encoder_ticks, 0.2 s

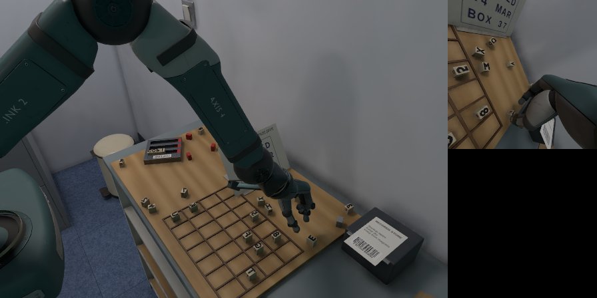R joints 14 47 109 -14 -33, 613 -145 73, 2 -35 -94, 98 21 -5, 15, tips 15 26 124, 16 68 126, 6 43 74. Torso joints 716. Base. Camera 207 -482 655, 43 69 -58, 82 -57 -6
2208,2578,3286,1890,1667,15,15,26,124,16,68,126,6,43,74,716,0,0,2048

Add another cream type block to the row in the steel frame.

2227,2610,3238,1899,1660,15,15,26,124,15,68,126,6,43,74,717,0,0,2048
